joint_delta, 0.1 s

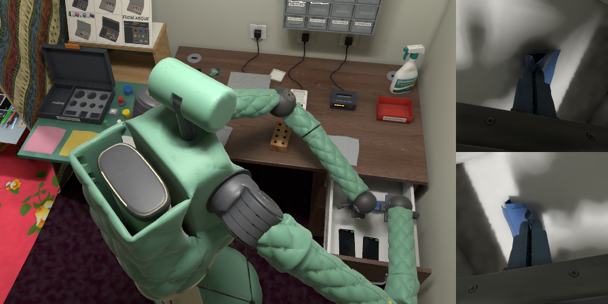R joints 31 52 -57 94 58 -52 -97, 748 -339 46, 30 27 -91, -68 -61 -41, 3. L joints 66 -6 -112 75 52 -84 46, 662 -243 45, 30 28 -91, 68 61 41, 2. Torso joints 698. Base. Camera -247 -638 1673, 33 49 -81, 79 -62 -5

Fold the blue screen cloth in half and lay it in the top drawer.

R500501496499498490502503 L499499498497510512499498
